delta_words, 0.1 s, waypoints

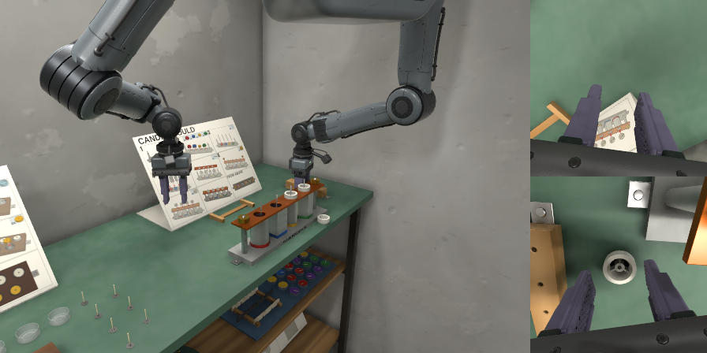R 129 478 1130, 0 100 0, -42 0 -91, 54. L -246 390 869, 0 100 0, -100 0 -4, 37. Base. Camera 521, 0 35 94, 100 0 0

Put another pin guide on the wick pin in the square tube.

R down 10 tipaway 0 L away 1 tipaway 0 B500500500
